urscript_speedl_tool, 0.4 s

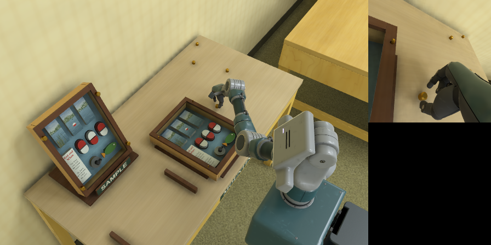R 163 1295 1187, 1 100 -1, -41 1 91, 17, tips 15 25 124, 15 70 125, 6 43 75, -10 40 66, -21 39 60. Base. Camera 1326, 0 77 63, 100 0 0

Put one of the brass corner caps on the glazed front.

speedl(in_tool([0.000, 0.000, 0.027, 0.00, 0.00, 0.00]), a=5)
rq_move(238)
set_thumb([0.000, 0.010, 0.000])
set_index([0.000, -0.014, 0.000])
set_middle([0.000, 0.000, 0.000])
set_ring([0.000, 0.000, 0.000])
set_little([0.000, 0.000, 0.000])
set_base([0.000, 0.000, 0.000])
